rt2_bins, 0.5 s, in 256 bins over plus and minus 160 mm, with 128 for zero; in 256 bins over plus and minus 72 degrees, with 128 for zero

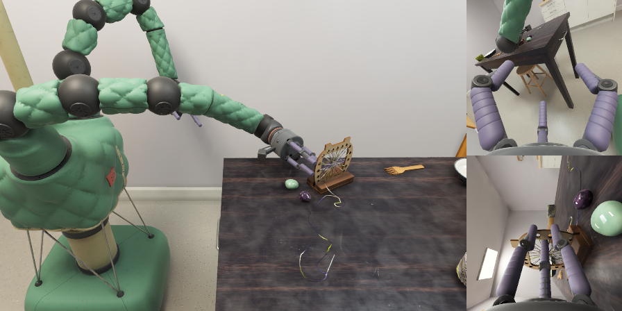R 796 -185 815, 48 -88 -1, -47 -24 -85, 27. L 432 185 780, 47 -88 -11, -88 -47 4, 102. Camera 590 -854 1293, -1 83 -55, 100 1 -1

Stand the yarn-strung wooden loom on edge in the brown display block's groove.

0 127 128 128 128 128 128 149 128 128 128 128 128 128 0
